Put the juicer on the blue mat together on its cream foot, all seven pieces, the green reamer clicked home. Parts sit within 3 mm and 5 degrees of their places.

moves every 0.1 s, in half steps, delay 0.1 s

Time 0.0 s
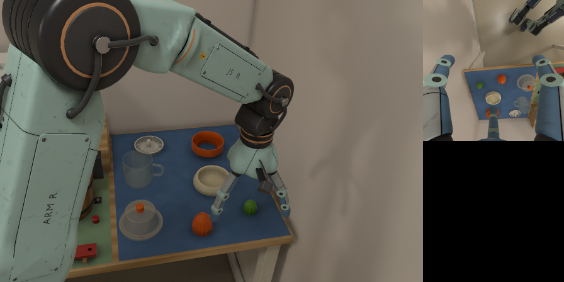C537 R521640391500600500407500537142t500418647i571541647m429541647e464536341

hold
B502500504
B507499513
B514497526
B522496540
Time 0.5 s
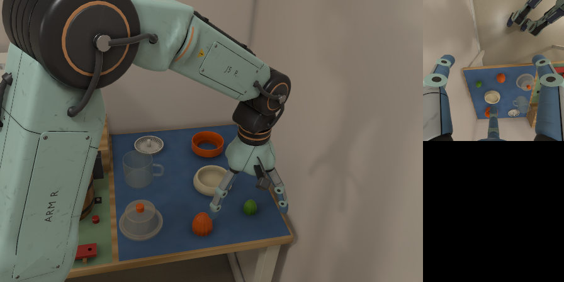C537 R519640394500600501406500534142t500418647i571541647m429541647e464536342

B528495552
B533495560
B537495568
B539495572
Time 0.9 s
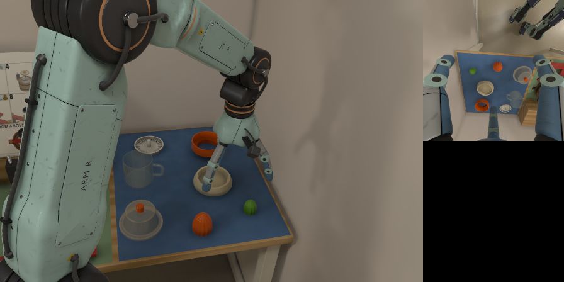C537 R513640417500600500402500518142t500418647i571541647m429541647e466536355

B541495575
B540495574
B539495572
B535495566
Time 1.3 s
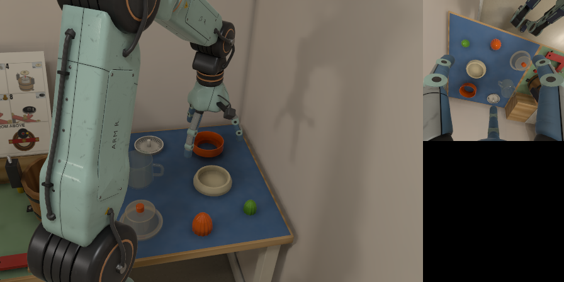C537 R497640446500600500400500496142t500418647i571541647m429541647e465536375

B531495559
B526496550
B521497538
B514498525
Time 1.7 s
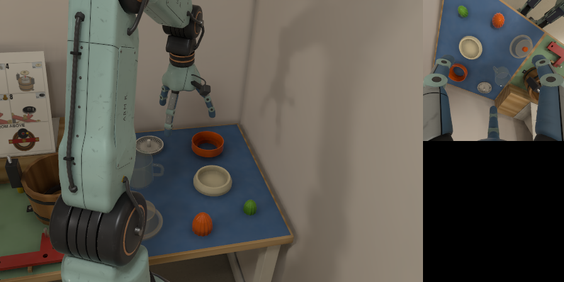C537 R481640465500600500402500479142t500418647i571541647m429541647e462536390

B506498512
hold
hold
hold
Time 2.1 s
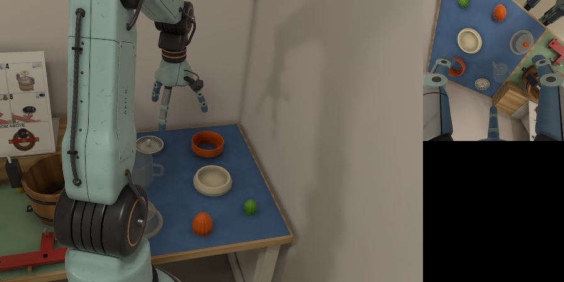C537 R478640468500600500403500476142t500418647i571541647m429541647e460536394

hold
hold
hold
R489510505500498500500t500502500i498499500m502499500
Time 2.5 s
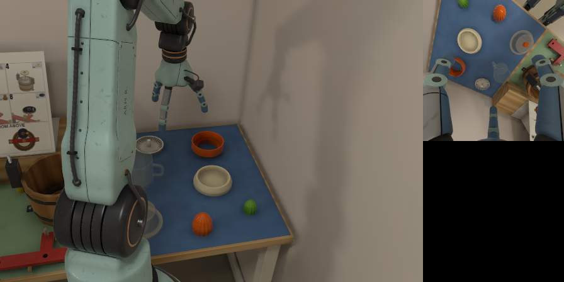C537 R478640468500600500403500476142t500418647i571541647m429541647e461536394

R475522513t500512500i490494500m510494500
R459538521500494500500i490494500m510494500
R446550526500490500500t500510499i491495499m509495499
R439560529500488500500t500507499i492496499m508496499
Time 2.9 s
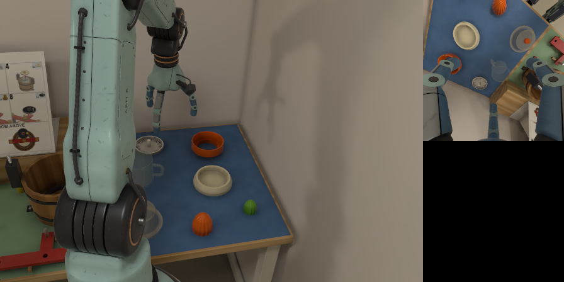C537 R471646472500600500404500472125t500429647i561535647m439535647e460537398

R437568530500486500500t500506500i496498500m504498500
R441574530501484502500t500501501
R445578528501484502500t500504502i487492501m513492501
R451582523500484500500t500500499i498499500m502499500
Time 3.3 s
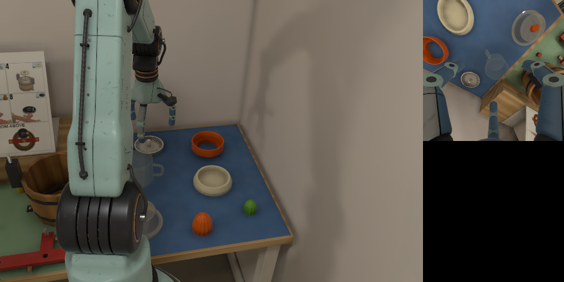C537 R458661478500600500407500462114t500435647i556532647m444532647e457544409

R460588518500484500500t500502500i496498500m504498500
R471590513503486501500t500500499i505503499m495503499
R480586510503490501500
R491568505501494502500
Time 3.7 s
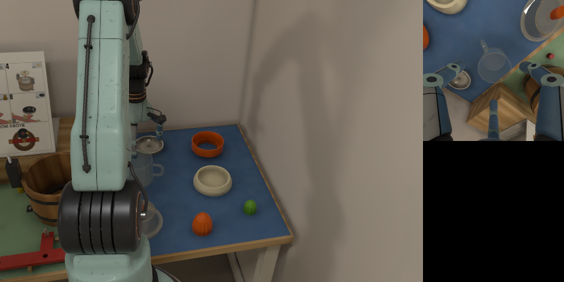C537 R450680482500600500412500452106t500437647i552530647m448530647e453553422

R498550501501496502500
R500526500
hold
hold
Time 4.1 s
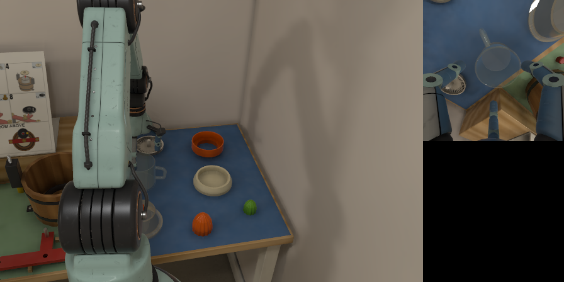C537 R449689483500600500413500450109t500437647i554531646m446531646e452560428

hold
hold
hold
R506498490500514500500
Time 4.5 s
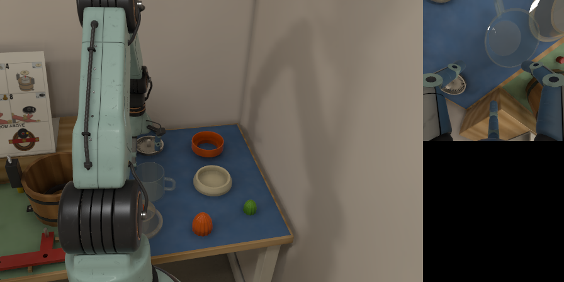C537 R449689483500600500413500450109t500437647i554531646m446531646e452560428

R513494482500528500500
R514494479500534500500
R512494480500536500500
R511496483499538498500
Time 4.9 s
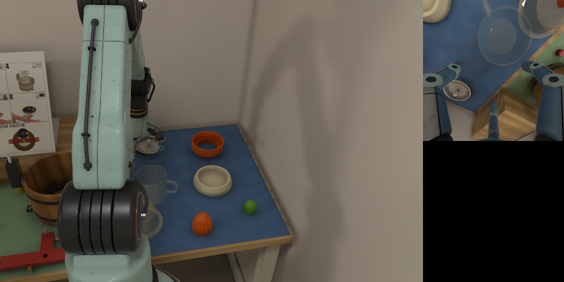C537 R452688479500600500405500469109t500437647i554531646m446531646e453558426

R511496486499538498500
R510498484500538500500
R511500483500538500500
R513504482500538500500
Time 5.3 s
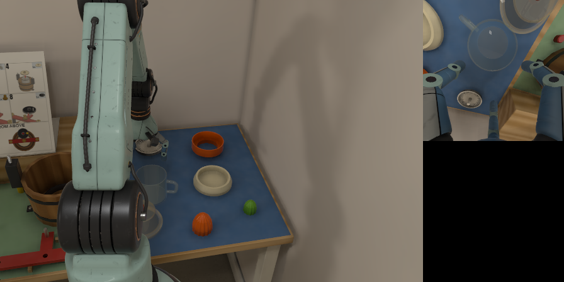C537 R454687475500600500400500497109t500437647i554531646m446531646e454555424

R511510483500536500500
R508526489500530500500
R503542494500520500500
R501546497500510500500
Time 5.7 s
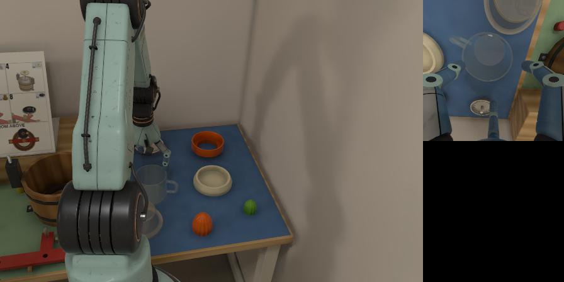C537 R456691472500600500402500521109t500437647i554531646m446531646e455556424

R501544497
R498542496
R497538495t500506503
Rt500513504
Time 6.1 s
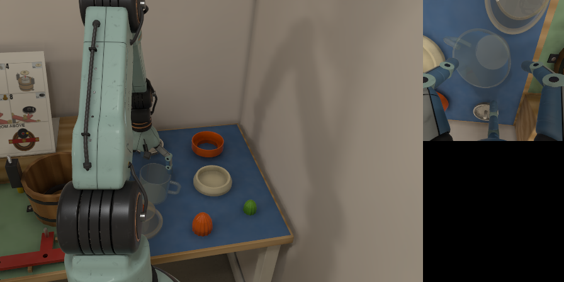C537 R457695473506600500403506523118t500423643i554531646m446531646e454559428

Rt500522506
Rt500529507
Rt500532506
Rt500516502
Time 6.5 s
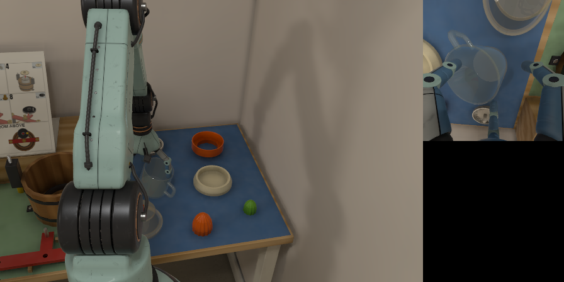C537 R457698472504600500403504524108t500439648i554531646m446531646e454561429

Rt500500499
Rt500493499
Rt500492498
Rt500492499
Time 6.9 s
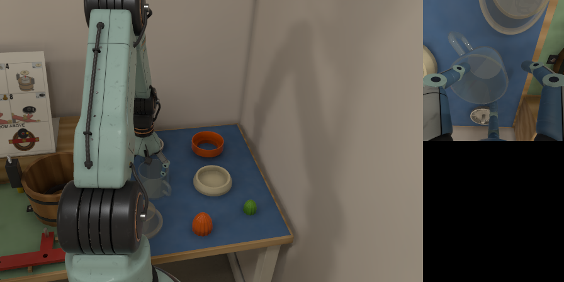C537 R456699472500600500403500524105t500444648i554531646m446531646e455561429

Rt500493499
Rt500494499
hold
hold
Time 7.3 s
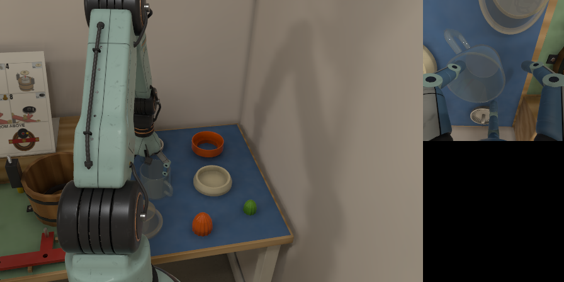C537 R456699472500600500403500524109t500437646i554531646m446531646e455561429

Rt500498500
R500494500
R500480500
R502470499499500503500t500500501
R501464502t500502500
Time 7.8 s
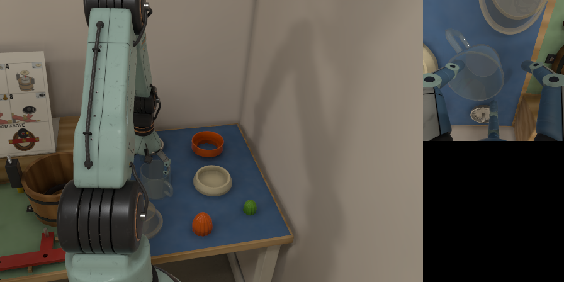C537 R456697472500600500403500524111t500435646i554531646m446531646e455560428

R501468502t500502500
R500480500501500502500
hold
hold
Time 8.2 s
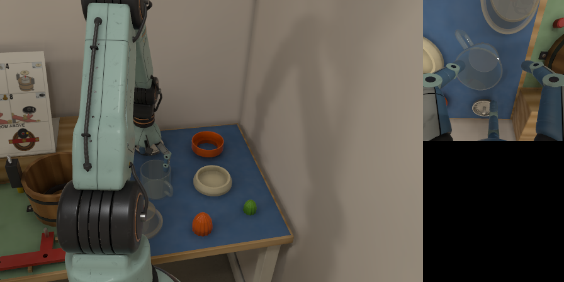C537 R456690472498600500403498524110t500437646i554531646m446531646e456556424

hold
hold
R513496500
R528490497
R536494495
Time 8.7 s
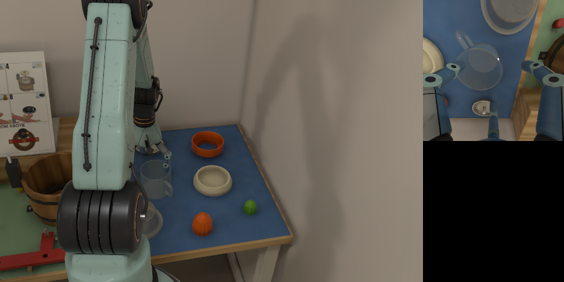C537 R457690472498600500403498524110t500437646i554531646m446531646e457556424

R533506494
R521528496499500498500
R508544498
R500544500
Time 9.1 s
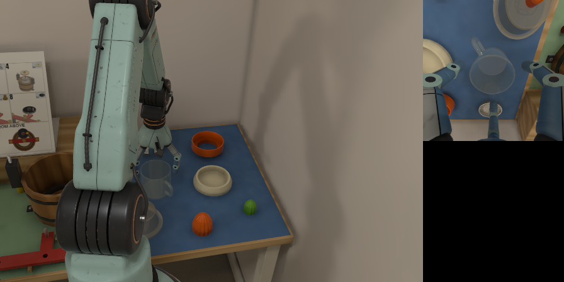C537 R464692471498600500403498524110t500437646i554531646m446531646e460556425

R498534501
R500520500
hold
hold
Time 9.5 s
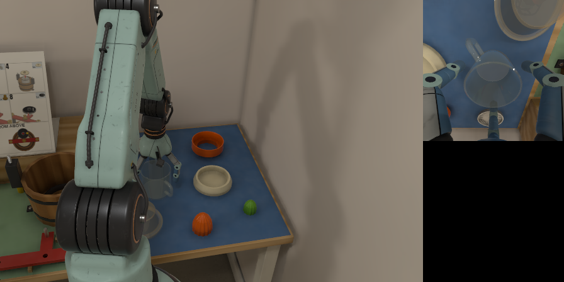C537 R464699471499600500403499524110t500437646i554531646m446531646e460561430

R500500500
Rt500506500i494497500m506497500
Rt500512500i489494500m511493500
Rt500511500i489493500m511493500
Rt500508500i495497500m505497500
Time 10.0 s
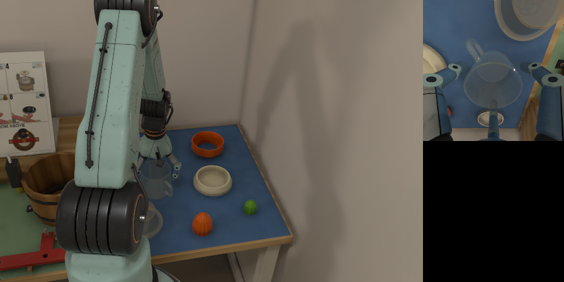C537 R464699471499600500403499524098t500442646i549529646m451529646e460561430

Rt500497500i500499500
Rt500499501i491495500m509495500
Rt500508500i482489498m518490498
Rt500515499i475485495m525486495
Ri476487495
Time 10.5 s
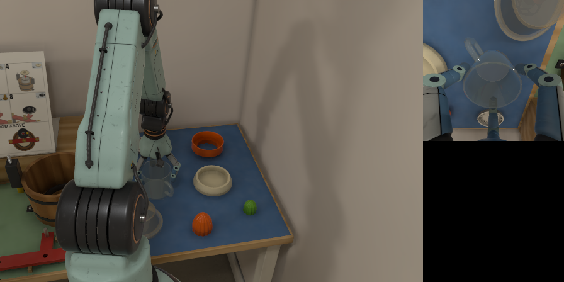C537 R464699471499600500403499524087t500446647i544525647m457524647e460561430

Ri476488495
R502494499
R505480502
R513466504
R539456509
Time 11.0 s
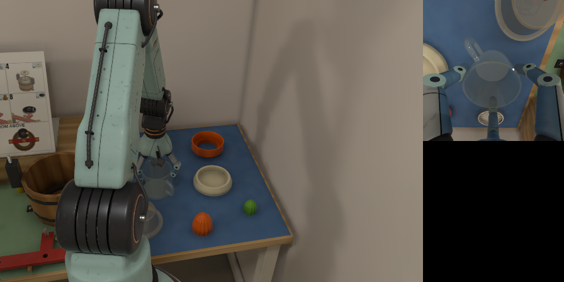C537 R464698471499600500403499524086t500446647i544524647m457524647e460560429

R565452516
R587458520
R598470524
R603480526
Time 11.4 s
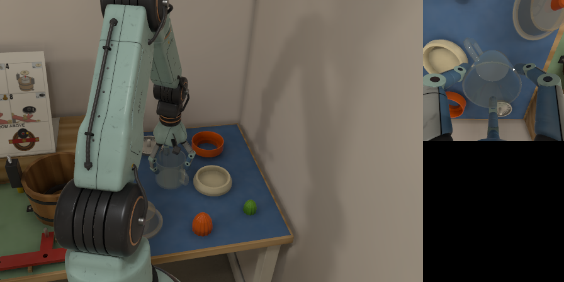C537 R477688474498600500403498524086t500446647i544524647m457524647e466556425

R603488526
R598498524
R584508520
R559518514
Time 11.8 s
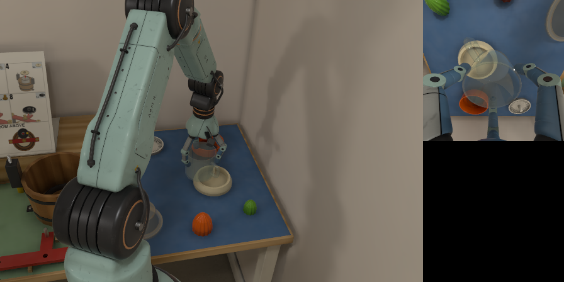C537 R499686480498600500403498524086t500446647i544524647m457523647e477560426

R531522509i476489495
R512514505
R503504501
hold
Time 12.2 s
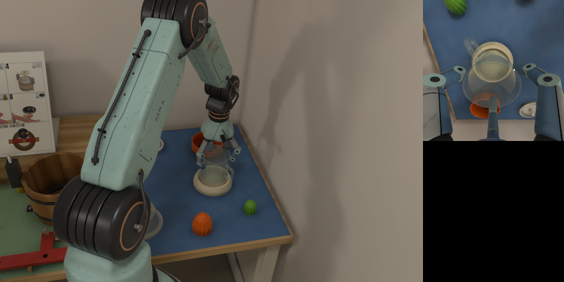C537 R508690482498600500403499524086t500446647i543524647m457523647e482565429

hold
hold
R498502501
R498504501
R498506501
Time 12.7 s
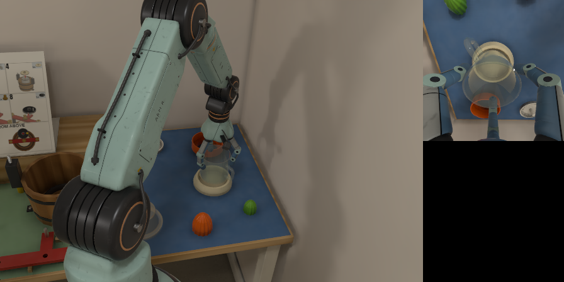C537 R508690482499600500403499524086t500446647i543524647m457523647e482565429

R498506501
R498506501
R500508500
R500508500
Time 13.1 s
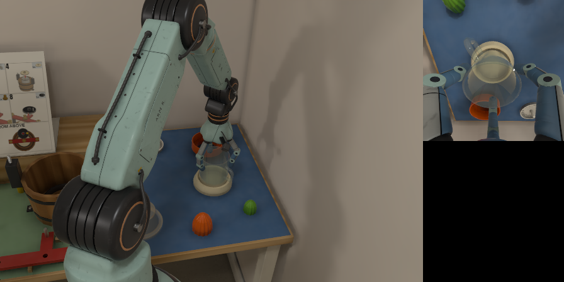C537 R507692483499600500403499524086t500446647i543524647m457523647e482566430

R500508500
R500508500
R500508500
R500506500
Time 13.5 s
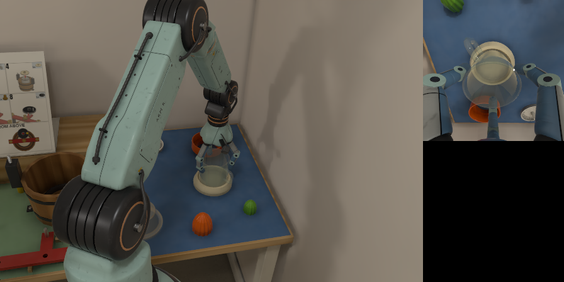C537 R508694483499600500403499524086t500446647i543524647m457523647e483567431

R500506500i476490495m524489495
R500506500
R500506500
R499506498
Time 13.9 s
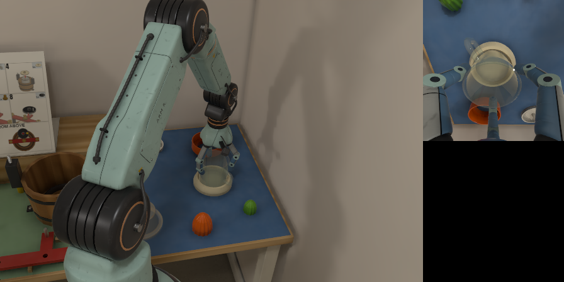C537 R508696483499600500403499524086t500446647i543524647m457524647e483568431

R499506498
hold
R500498500
hold
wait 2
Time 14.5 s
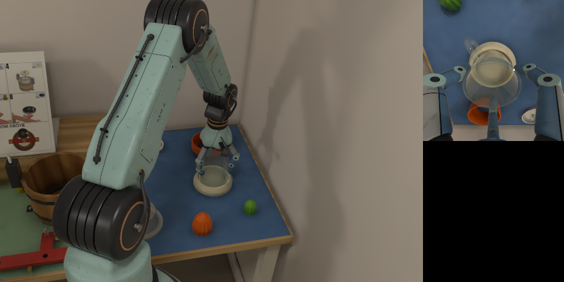C537 R508696483499600500403499524086t500447647i543524646m457524647e483569431

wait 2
R502502499t500511499i482492497m519492497
Rt500504500i494497500m506497500
Rt500499500i501500500m499500500
R500500500t500496500i503501500m497501500
R500484500t500495500i504502500m496502500
R500464500t500483500i516510500m484510500
R499450503i518511500m481512500
R498450514t500488499i514508499m486509499
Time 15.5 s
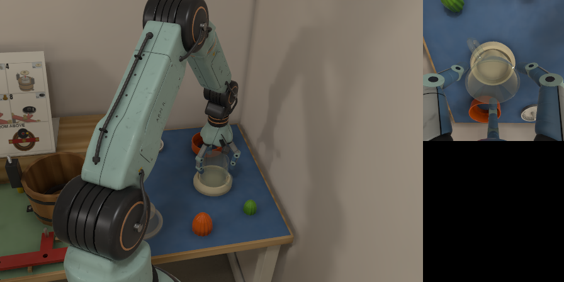C537 R508693482499600500403499524101t500439647i550528647m450528647e482566430

R496462540i506503499m495504499
R493478569499500498500i501501500
R491496592
R490506607
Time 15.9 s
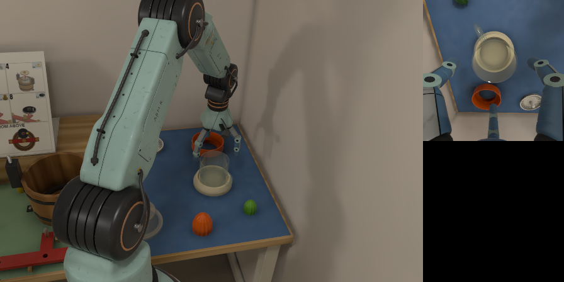C537 R507684491499600500403500524130t500427646i563536646m437536647e481566430

R492520610
R491530606
R491546592
R492558576
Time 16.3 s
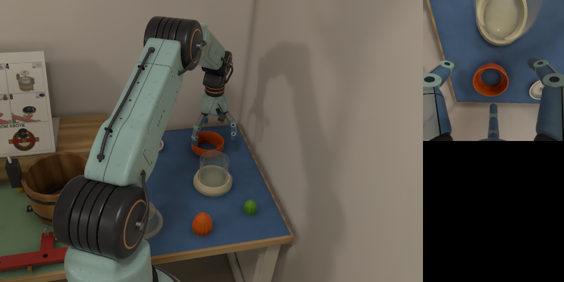C537 R505687514500600499403500524130t500427646i563536647m437537646e481585442

R495558547
R498552521
R499530507
hold
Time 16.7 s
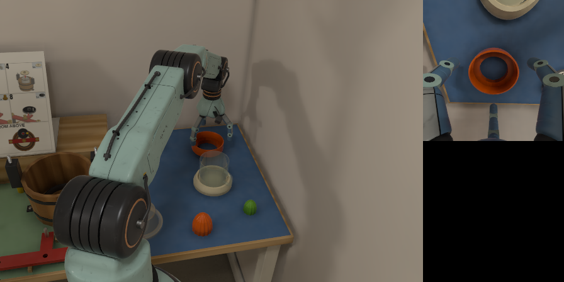C537 R503699525500600499403500524130t500427646i563536647m437537646e481605448

hold
hold
hold
R499516503
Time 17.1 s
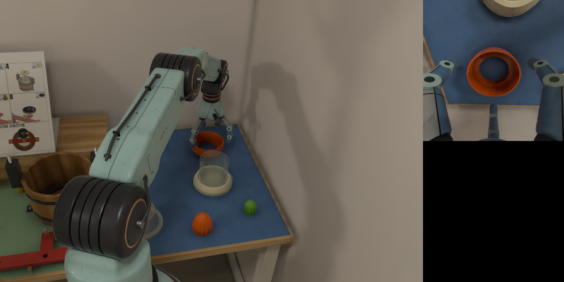C537 R503700525500600500403500524130t500427646i563536647m437537646e481605448

R497532504
R498538501
R500534500
R500520500
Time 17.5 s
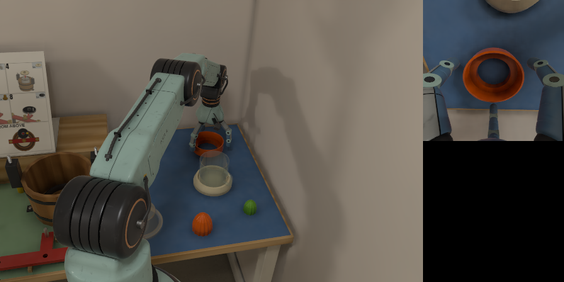C537 R503706526500600500403500524130t500427646i563536647m437537646e482610449

R500508500
hold
R500500500
Rt500508501i495497500m505497500
Rt500514501i490494500m511494500
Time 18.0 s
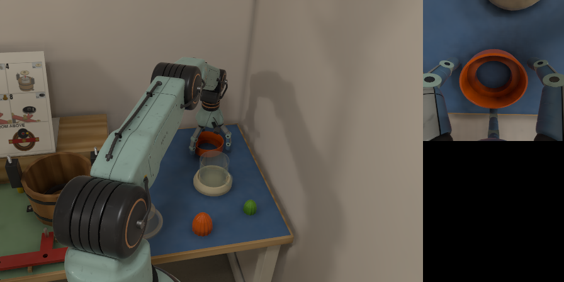C537 R503708526500600500403500524130t500427646i563536647m437536646e482612449

Rt500512500i490494500m511494500
Ri491495500m504497500
Rt500498500i499500500m501499500
Rt500499501i491495501m510494501
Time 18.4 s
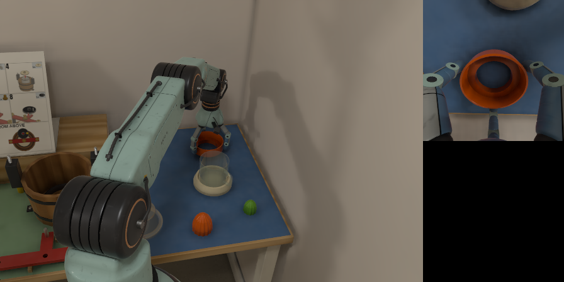C537 R503708526500600500403500524109t500438646i554531647m445531646e482612449

Rt500508502i482489500m521489500
Rt500515501i475486498m526485498
R500498500t500516501i476488499m524487499
R500482500m524488498
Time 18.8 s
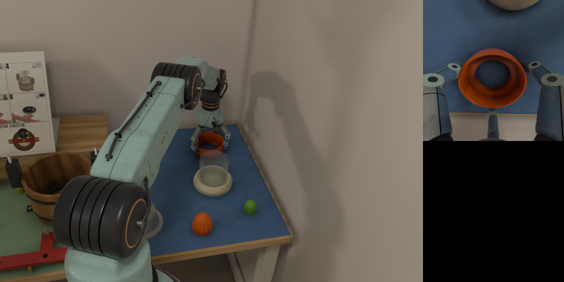C537 R503708526500600500403500524106t500437647i553529647m448529647e482612449

R501460497
R502434490
R502414481
R504406464
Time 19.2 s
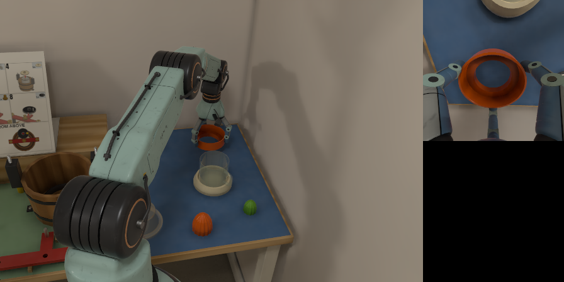C537 R503695524500600500403500524106t500437648i553529647m448529647e481599447

R506408445
R509424426
R511440411
R510460401
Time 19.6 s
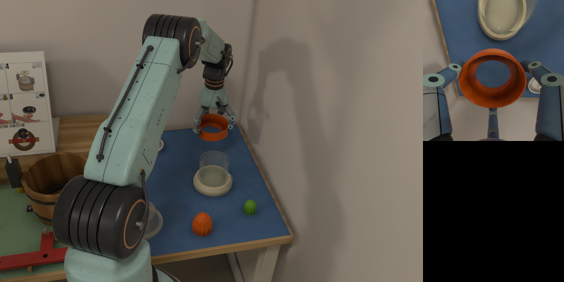C537 R505680511500600501403500524106t500437648i553529647m448529647e480580440

R511478395
R510500398
R510514407
R508526437
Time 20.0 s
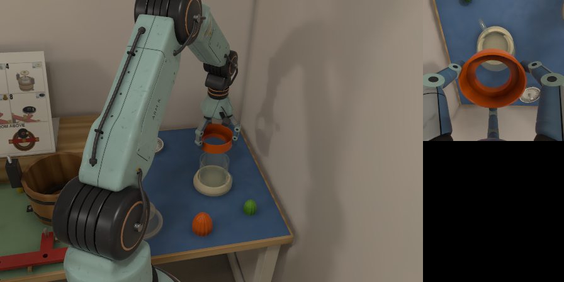C537 R507677489500600501403500524106t500437648i553529647m448529647e479563428

R505530466m523487498
R502520486
R498506496
hold
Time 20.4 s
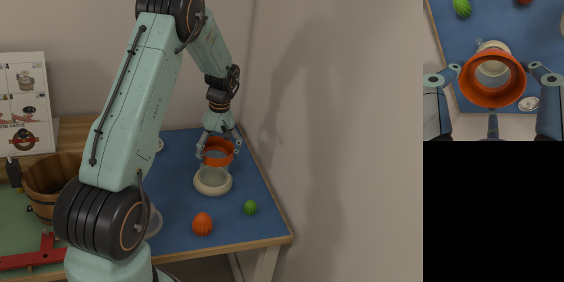C537 R508682482500600500403500524106t500437648i553529647m448528647e480560425

R500500500
hold
hold
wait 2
R498504501
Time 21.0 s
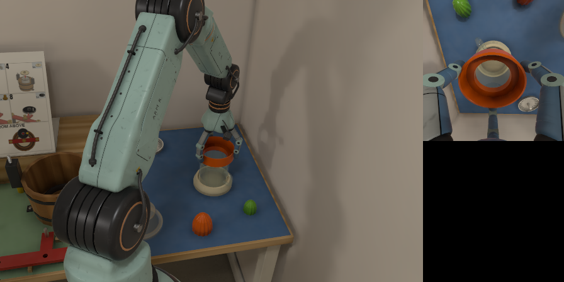C537 R508682482500600500403500524106t500437648i552529647m448528647e480561426

R498508501
R498508501
R498508501
R500510500
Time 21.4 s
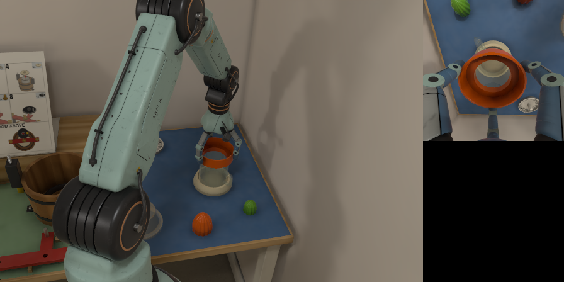C537 R508683483500600500403500524106t500437648i552529647m448528647e481561426

R500510500
R500510500
R500510500
R500508500
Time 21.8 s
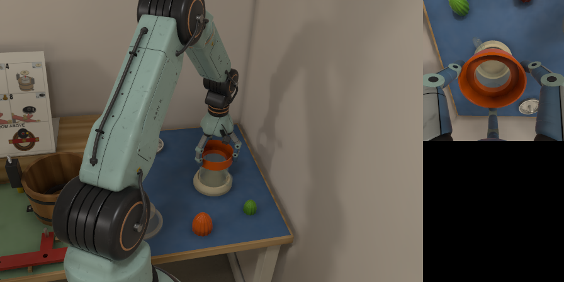C537 R508686483500600500403500524106t500437648i552529647m448528647e481563427

R500506500
R500506500
R500506500
hold
